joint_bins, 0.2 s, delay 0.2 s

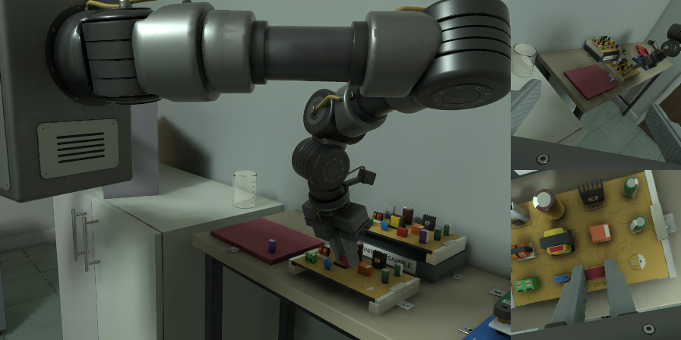R joints 98 67 -123 134 -62 -40 -17, 423 -413 73, 43 -10 -90, -23 -97 0, 20. L joints -8 65 40 135 -56 30 -87, 385 309 334, 42 -86 -28, -86 -47 17, 110. Torso joints 806. Base. Camera -278 -702 387, 79 57 -21, 59 -81 3

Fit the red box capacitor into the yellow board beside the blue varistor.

128 127 128 127 128 128 128 35 128 128 127 127 128 128 127 255 128 128 128 128
